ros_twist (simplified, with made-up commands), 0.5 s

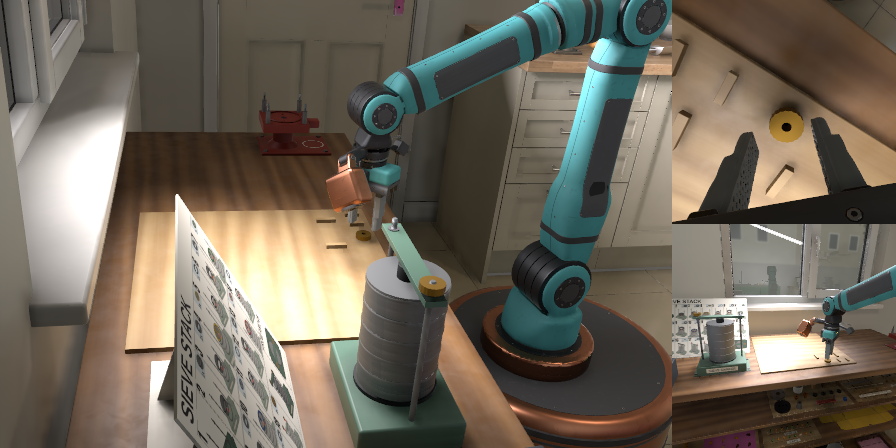R 542 -16 51, -1 0 -100, -57 82 0, 44. Camera 1098 1099 647, -37 -82 -44, -93 37 7

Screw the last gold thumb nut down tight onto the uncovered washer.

twist: {linear: {x: -0.003, y: 0.003, z: -0.028}, angular: {x: 0.00, y: 0.00, z: 0.00}}
gripper: {position: 0.044}
